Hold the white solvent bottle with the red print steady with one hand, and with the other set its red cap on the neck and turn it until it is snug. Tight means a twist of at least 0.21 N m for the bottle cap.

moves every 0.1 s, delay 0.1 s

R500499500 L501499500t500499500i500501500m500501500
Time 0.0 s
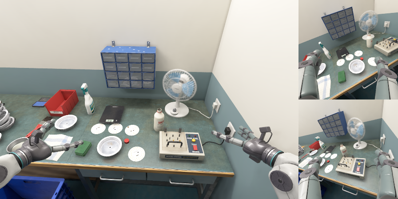C535 R582615353465529589593523529126t500425646i512574647m488574647e598633212 L414614352532531589585531458126t500575645i512426647m488426647e376612210

R494499504500500498500t500506500i500494500m500494500 L503500502498498497500t500494500i500506500m500506500
R484499512500501495500t500512500i500489500m500489500 L507502507494495491500t500488500i500512500m500512500
R473500522501501491500t500511500i500489500m500489500 L512505514489491484500t500489500i500512500m500512500
R462500531501500486500t500509499i500490499m500490499 L516508521484487478500t500491500i500511500m500511500
R458499534501499481500t500507500i500496500m500496500 L518508524482484475500t500493500i500511500m500511500
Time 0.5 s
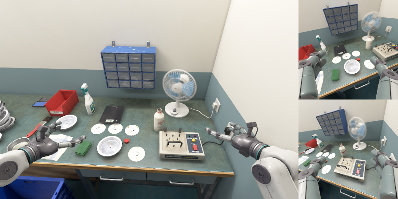C535 R571615362469533589595510529105t500438646i512561647m488561647e592637224 L419616358529538588594506467105t500562646i512440647m488440647e381620219

R460498531502498477500t500506500i500496500m500496500 L519508524482482474500t500494500i500511500m500511500e535533542
R464498527502497474500t500499501 L521508523483481474500t500494500i500511500m500511500e541531543
R470498522502495472500t500507502i500489501m500489501 L521508522484480475500t500493500i500511500m500511500e541525542
R474498519502493469500t500500499i500497500m500497500 L520507521484479476500t500493500i500511500m500511500e541520541
R477498517502492466500t500502499i500498500m500498500 L520507522484478476500t500492500i500512500m500512500e544516542
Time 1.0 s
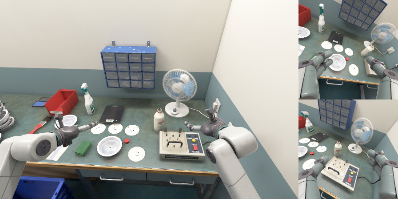C536 R551615377483543589583457536091t500444646i512552647m488552647e589636245 L430622371519555582587453511075t500551646i512459647m488459647e402635240

R479498516502490465500t500512500i500492500m500492500 L520508523485478477500t500491500i500512500m500512500e546511540
R479498515501489463500t500500499i500502499m500502499 L520508523486476477500t500491500i500505500m500505500e543506538
R479498515499488463500t500497499 L520508522485475478500t500491500i500505500m500505500e525498538
R479499515498488464500 L519509521485475479500t500491500e507491539
R479498515497488465500i500503500m500503500 L517510521484475480500t500499499e499487540
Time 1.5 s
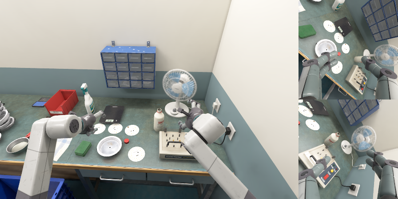C536 R541615385496550587535420548092t500445645i512554646m488554646e594627265 L439628382511568572552434554054t500539646i512468647m488468647e418636260

R478498515496487464500 L516511521483474481500t500492498i500508498m500508498e493482543
R478498515495486465500 L515511520482474484500t500497500i500501500m500501500e491477545
R478498515494486465500 L515512519481474485500t500495500i500499500m500499500e496475545
R479498516493485466500 L516512519480474486500e504473545
R479498518492485467500 L516513520480474488500e508468546
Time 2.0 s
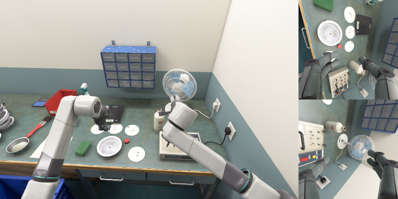C536 R529615395511557581461427556094t500444645i512555647m488555647e591614285 L448636394504589546493455589046t500532645i512470647m488470647e417624283

R479498521492484468500 L516512520479474491500e511462547
R477497526492482467500 L517512521477474492500e515455550
R478498530493481469500 L516511520479477495500e518451546
R478498533493481470500 L515509518482482497500e521449541
R480498533493481473500 L512506515485486499500e523447535
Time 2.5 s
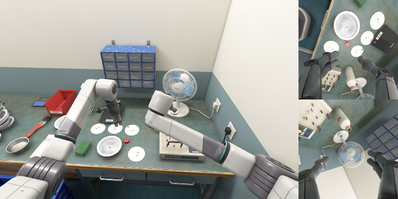C536 R519615409519559578417467545094t500444645i512555647m488555647e578597300 L456643403501599514456489589046t500532645i512469647m488469647e424601306

R482498531494482477500 L510505511487491500500e527445530
R486498527496485482500 L507502506491494501500e524452522
R490498520497489487500 L504499501e514473511
R493498512498493491500 Le505491504
R497497504
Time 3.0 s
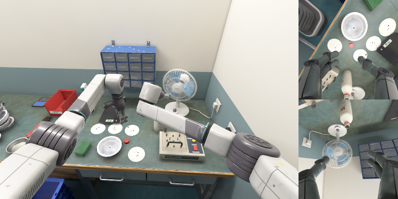C536 R511615423519559578403500524094t500444645i512555647m488555647e566586306 L459645407500600500447500585046t500532645i512469647m488469647e432584315

R499499499500499499500
hold
hold
hold
hold
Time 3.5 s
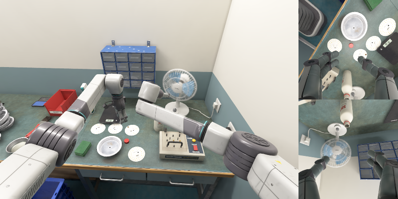C536 R511615423519559578403500524094t500444645i512555647m488555647e565586307 L459645407500600500447500585046t500532645i512469647m488469647e432585315

R501498498 L501497496
R501497497 L501496495
hold
hold
hold
R501500499 L501499498
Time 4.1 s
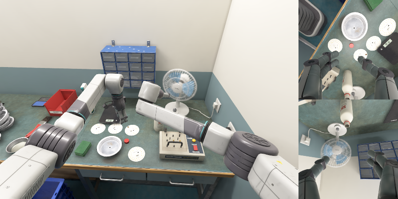C536 R511615422519559578403500524094t500444645i512555647m488555647e566586307 L459644406500600500447500585046t500532645i512469647m488469647e432586315

R501503499e495509499 L501503498e502496503
R501509499e494519498 L500508498e500501504
R501516498e494527498 L499515498e498510505
R501519499500500500500e495529499 L500519498e497515505
R500524499e495531499 L500524498e498518505
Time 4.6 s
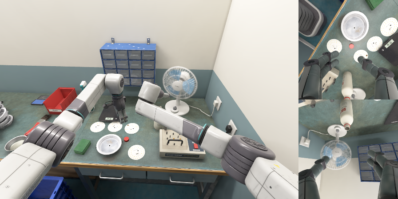C536 R512616421519560578403500524094t500444645i512555647m488555647e564591304 L459645405500600500447500585046t500532645i512469647m488469647e430585315

R501522499e495529500 L500522498500500500500e498518505
R501520498e496528501 L500519498e498519505
R501518498500500500500e497526502 L501517498500500500500e498520505
R501519499e497526503 L501519498e498521505
R501519499e498527503 L501519498e497521505
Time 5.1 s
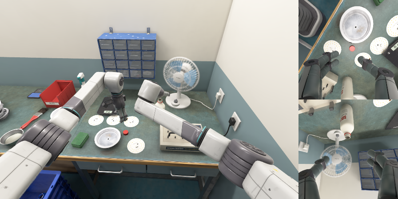C538 R511617418519560578403500523094t500444645i512555647m488555647e563594301 L459646401500600500447500585046t500532645i512469647m488469647e426585312

R501520499e498527502 L500520498e496522505
R501520499e498527503 L500519498e496522505
R500519499e498527503 L500519498e497522505
R500520498e498528503 L501519498e497522506
R501520498e498528503 L501520498e496522506
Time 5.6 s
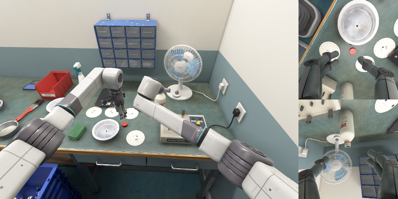C540 R511616412519560578403500523094t500444645i512555647m488555647e563596296 L458645396500600499447500585046t500532645i512469647m488469647e422585308

R502518499e499527504 L500518498e496522506
R501518499e499527504 L501517498e496522506
R501518499e498527504 L500518499e496522506
R501519498e498528504 L501519498e496522507
R501518498e498528504 L501517498e495521507
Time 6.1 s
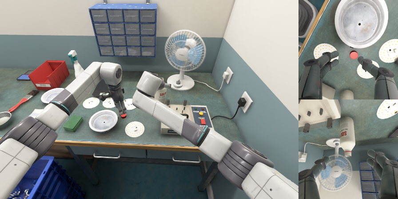C543 R510614406519560578403500523094t500444645i512555647m488555647e563598292 L458643389500600500447500585046t500532645i512469647m488469647e416585304

R501517499e498528504 L501516499e495520507
R501516499e497529504 L501516499e494521507
R501513498e497529505 L500513498e493521508
R501506498e496524505 L501507498e494515507
R501500498501500500500e495513502 L500501499e497505505
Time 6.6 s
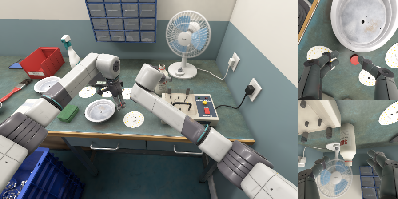C545 R510609399519560578403500523094t500444645i512555647m488555647e562602287 L457638382500600500447500585046t500532645i512469647m488469647e410584300

R501496498e496503500 L501496499e501498503
hold
hold
R501502500
L501501500500500500500
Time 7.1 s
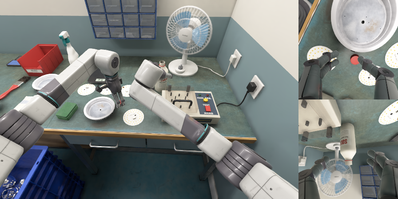C546 R510608399519559578403500523094t500444645i512555647m488555647e561602287 L457637382500600500447500585046t500532645i512469647m488469647e410583300

R502503504 L502500505
R503507509 L503499511
R505514516 L504499515
R507519523t500504500i500499500m500499500 L505501516
R509522527t500507500i500495500m500495500 L504504513
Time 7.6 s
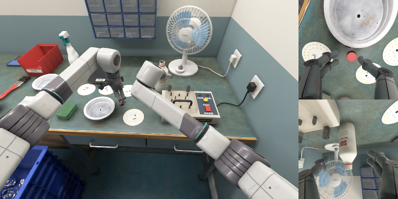C546 R511613406519559578403500523093t500445645i512555647m488555647e559600288 L459637388500600499447500585046t500532645i512469647m488469647e417580304

R509523527t500506500 L503509508
R507520523t500503500i500495500m500495500 L501513502
R506517520 L501515499
R505512515t500497500i500499500m500499500 L500514498
R504509511t500504500i500495500m500495500 L500511498
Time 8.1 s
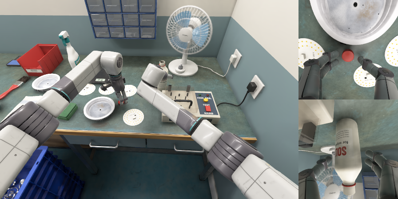C546 R515624418519559578403500523083t500449645i512550647m488550647e554595290 L459644391500600500447500585046t500532645i512469647m488469647e421580304

R503504506t500501500i500499500m500499500 L500507498
hold
R502500498
hold
hold
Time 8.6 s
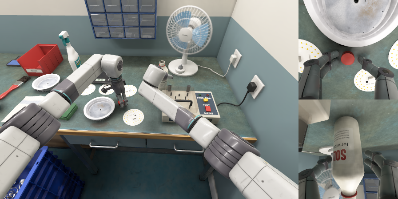C546 R515625420519559578403500523080t500451645i512548647m488548647e552594291 L459646391500600500447500585046t500532645i512469647m488469647e421581304

hold
L501498499
L501498499
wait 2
L500499498
L500501498
L501503497
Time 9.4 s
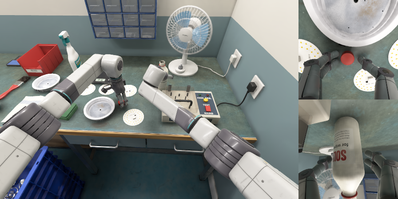C546 R515625420519559578403500523080t500451645i512548647m488548647e552594291 L459647391500600500447500585046t500532645i512469647m488469647e421581304

L501503497
L500498498
hold
hold
hold
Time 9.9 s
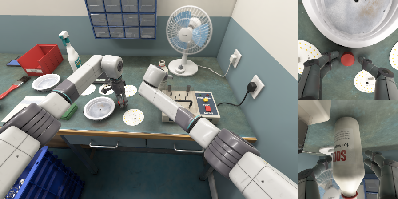C546 R515625420519559578403500523080t500451645i512548647m488548647e552594291 L459647391500600500447500585046t500532645i512469646m488469646e421581304

L501498498
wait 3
Rt500501500i500498500m500498500 Lt500499500i500501500m500501500
Rt500504500i500495500m500495500 L501497498t500495500i500505500m500505500
hold
Rt500504500i500495500m500495500 Lt500495500i500505500m500505500
Ri500495500m500495500 Lt500495500i500505500m500505500
Rt500502500i500495500m500495500 Lt500496500i500505500m500505500
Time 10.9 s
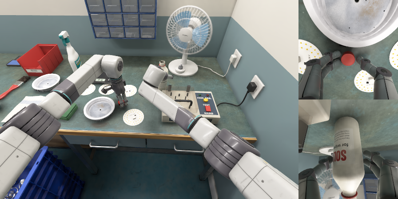C546 R515626420519559578403500523070t500455645i512542647m488542647e552594291 L459647391500600500447500585034t500526645i512475646m488475646e421581304

Rt500505500i500495500m500495500 Lt500496500i500505500m500505500
Ri500495500m500495500 Lt500496500i500505500m500505500
Rt500503500i500498500m500498500 Lt500501500i500505500m500499500
Rt500511499i500492499m500492499 Lt500494499i500504499m500504499
Rt500520497i500485498m500485498 Lt500486495i500509497m500510497
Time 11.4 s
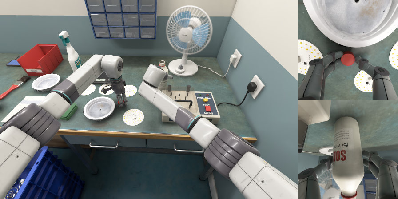C546 R515626420519559578403500523066t500456645i512539647m488540647e552594291 L459647391500600500447500585028t500524646i512480647m488478647e421581304

Rt500524496i500482497m500482497 Lt500481493i500511496m500513496
Rt500524496i500481497m500481497 Lt500485494i500510496m500511496
Lt500485495i500512496m500513496
Rm500481497 Li500513496
Lt500484495
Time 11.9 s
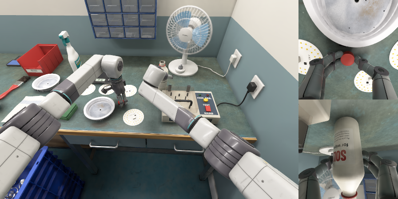C546 R515626420519559578403500523063t500458645i512538646m488539647e552594291 L459647391500600500447500585025t500521645i512480646m488480646e421581304

Lt500484494m500513496
Lt500483494
Li500514495m500514495
R501497498 Lt500483493
Lt500482493
Li500515495m500515495
hold
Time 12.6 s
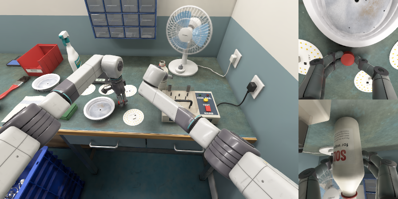C546 R515625420519559578403500523063t500458645i512538646m488539647e552594291 L459647391500600500447500585024t500521645i512480646m488480646e421581304

L500498498t500481493
Lt500481492i500516494m500516495
R501495498 Lt500480492
R501490498
R499487496 L501493498500499500500i500517494m500516494
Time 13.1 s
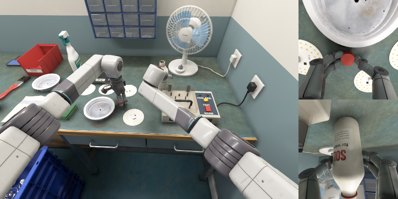C546 R515625420519559578403500523063t500458645i512538646m488539647e552593291 L459647391500600500447500585024t500521645i512480646m488480646e421581304

R494488492500498500500 L501482499500495500500
R487490485500496500500 L502468499500490500500
R481493477500494500500 L501454498500485500500
R476495470501492500500 L501443498500482500500
R477497467501491500500 L501441498500481500500
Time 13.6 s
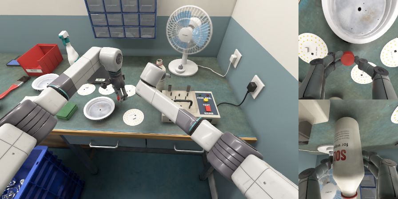C546 R507621411512559580401500515063t500458645i512538647m488539647e556599288 L459629391500600500431500572024t500521645i512480646m488480646e418575305

R478498466500491500500 L503440498500479500500
R481498465500491500500 L505442498501478500500
R483498463500491500500 L510446498501476500500
R486499462500491500500 L517453496501473499500
R489500465500492500500 L525463495501471499500
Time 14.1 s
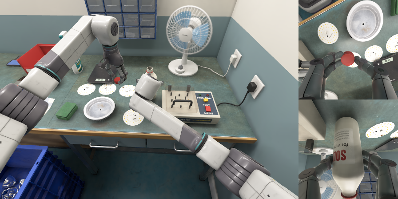C546 R497621395500559581400500500063t500458645i512538646m488539647e564609280 L462603391501600501409500541024t500521645i512480646m488480646e420564308

R493502473500495500500 L533472495501469500500
R496504482500497500500 L540480494500467500500
R499506491e505502498 L545490493499466500500
R500507497 L545499493498468500500
R501505499 L540504493498472500500
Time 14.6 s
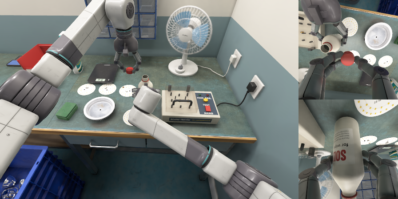C546 R494624385494559580400500492063t500458645i512538647m488539647e567613277 L482592388500600501401500483024t500521645i512480646m488480646e435558310

R501502499 L530507494499478500500
L519511495500485500500
L509511496501492500500
L503507497500496499500
hold
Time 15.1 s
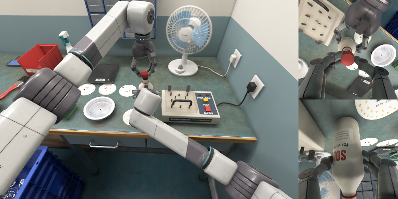C546 R494625385494559580400500492063t500458645i512538647m488539647e567613277 L493598387500600500411500454024t500521645i512480646m488480646e442559309

R500498499
hold
hold
hold
R499498499
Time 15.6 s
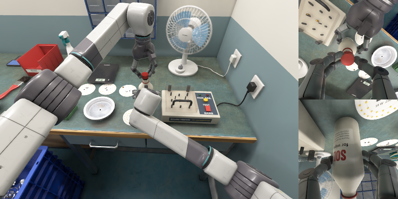C546 R494625385494559580400500492063t500458645i512538646m488539647e567613277 L493598387501600500411500454024t500521645i512480646m488480646e442559309

L499498498
hold
hold
hold
L500500498
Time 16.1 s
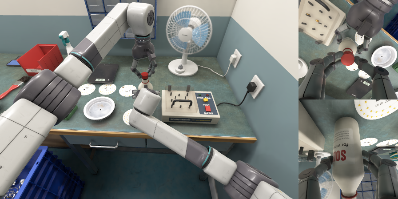C546 R494625385494559580400500492063t500458645i512538647m488539647e567613277 L493598387501600500411500454024t500521645i512480646m488480646e442559309

L501502498
L501503498
L500503498
L500503498
L500503498
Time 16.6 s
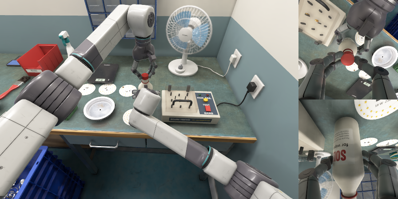C546 R494625385494559580400500492063t500458645i512538647m488539647e567613277 L493600387501600500411500454024t500521645i512480646m488480646e442560309

L500503498
L499503498
L499503498
L500503498
L500503498
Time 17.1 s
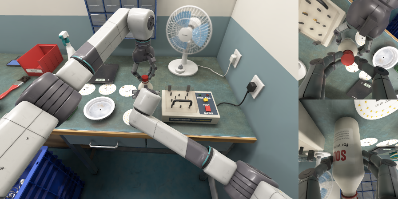C546 R494625385494559580400500492063t500458645i512538646m488539647e567613277 L494602387501600500411500454024t500521645i512480646m488480646e441561309

L500504498
L499504498500500501500
L499498498500500500500
L499498498500500500500
hold
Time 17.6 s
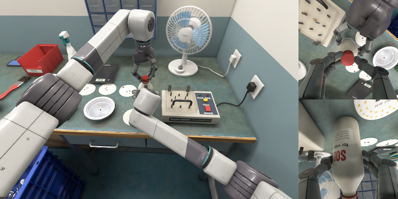C546 R493626385494559580400500492063t500458645i512538646m488539647e567613277 L494602387501600500411501454024t500521645i512481646m488480646e441561310

L500499498
hold
hold
L499499498500507501500t500475489i500520492m500519493
L499500498500525501500t500474488i500521492m500520493
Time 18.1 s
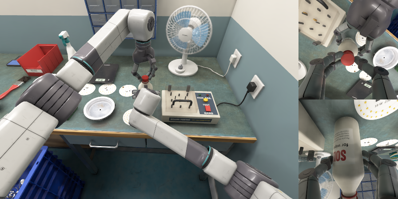C546 R494625385494559580400500492063t500458645i512538646m488539647e567613277 L494602387500600500409500458024t500521645i512481646m488480646e441561309

L499500499500540500500
L499500499500547500500t500474488
L499500499500547500500i500521491
L499500498500547500500
L500501498500547501500
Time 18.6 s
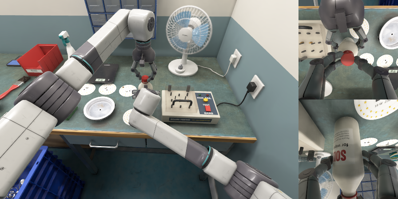C546 R493625385494559580400500492063t500458645i512538646m488539647e567613277 L493603387501600500407501536023t500521645i512481646m488480646e441560310

L500500499500548501500
L500500499500548500500
L499500498500548500500
L499500498501547500500
L500501498501547500500
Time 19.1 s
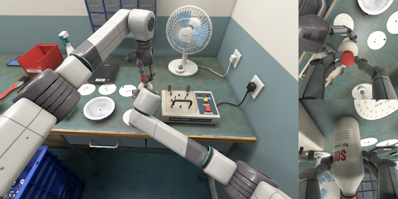C546 R493625385494559580400500492063t500458645i512538646m488539647e567613277 L494603387500600499460501592023t500521645i512481646m488480646e441558310

L500501498500548500500
L500500499500548500500
L500500499500547500500
L500500498501547500500
L500500498501548500500
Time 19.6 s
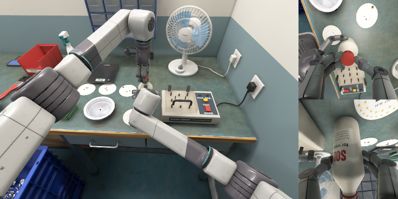C546 R493625385494559580400500492063t500458645i512538646m488539647e567613277 L494603387500600499544500590023t500521645i512481646m488480646e441557310

L500500498500547500500
L500500498500547500500
L500500498501548500500
L499500498501549500500
L499500498500547500500
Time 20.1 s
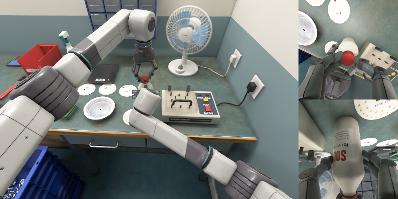C546 R493625385494559580400500492063t500458645i512538646m488539647e567613277 L494603387500600500597500524023t500521645i512481646m488480646e440556310

L500500498500548500500
L500500498500548500500
L499500498500547500500
L499501498500545499500
L499500498500536499500
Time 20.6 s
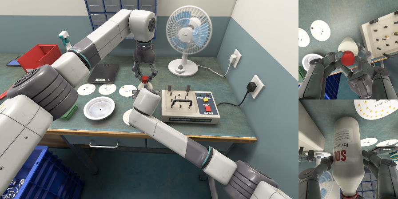C546 R493625385494559580400500492063t500458645i512538647m488539647e567613277 L494603387500600500576500435023t500521645i512481646m488481646e440556310

L499500498500528500500
L500500498500523500500
L500500498500520500500
L499500498500516500500
L499500498500511500500
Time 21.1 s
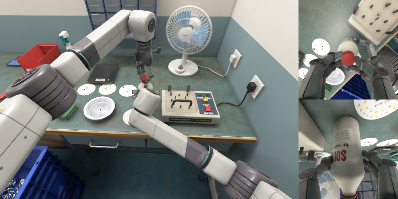C546 R494625385495559580400500493063t500458645i512539647m488539647e566613277 L494603387500600500544500410023t500521645i512481646m488481646e440555310

R500498499500500500500 L500499498500499500500
hold
hold
hold
hold
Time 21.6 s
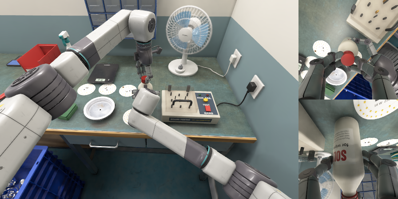C546 R493625385495559580400500494064t500458645i512539647m488539647e566613277 L494603387500600500545500411024t500521645i512481646m488480646e440555310

Rt500520496i500484497m500483497 Lt500477490i500518493m500517494
Rt500509499i500493499m500493499 Lt500490497i500508498m500507498
Rt500499500i500501500m500501500 Lt500501500i500499500m500499500
Rt500499500i500501500m500501500 Lt500501500
Rt500499500i500502500m500502500 L500499498t500501500i500499500m500498500
Rt500498500i500502500m500502500 Lt500501500i500498500m500498500
Rt500496500i500505500m500505500 Lt500504500i500495500m500495500
R501499499t500494500i500506500m500506500 Lt500506500i500493500m500494500
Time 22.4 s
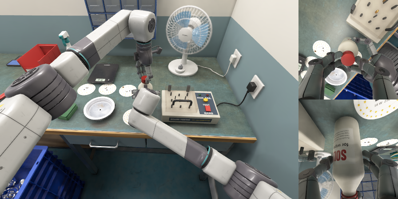C546 R493625385495559580400500493071t500454645i512542647m488543647e566613277 L494603387500600500545500411031t500525645i512477646m488477646e440555310

Rt500497500 Lt500506500i500495500
Rm500502500 Lt500502500
Ri500502500m500502500 L500497498t500501500i500498500m500498500
R500496495t500494500i500507500m500507500 L500490498t500506500i500493500m500493500
R501492490t500490500i500511500m500511500 L500480498t500507500i500492500m500492500
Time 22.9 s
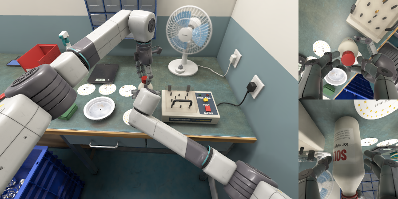C546 R494625384494559580400500493081t500450645i512548647m488549647e567613277 L494602387500600500545500411044t500531645i512470646m488471646e440555310

R502487483t500491500 L498471496503497499500
R502483478 L494467493506494497500
R501481475 L488471489510489495500
R501480475 L484478486513485493500
R502482476 L481485484514482491500
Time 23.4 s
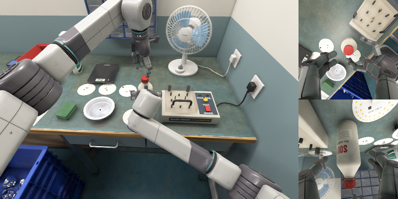C546 R494618375494559580400500493099t500442645i512557647m488557647e570616274 L490589384504599511555507417055t500537645i512464646m488465646e423554309

R503481476 L480487483515481489500
R503481475 L481487482515481488500
R502481475 L482487482515481487500
R502484478 L484489484513484487500
R502486482 L486490486511486488500
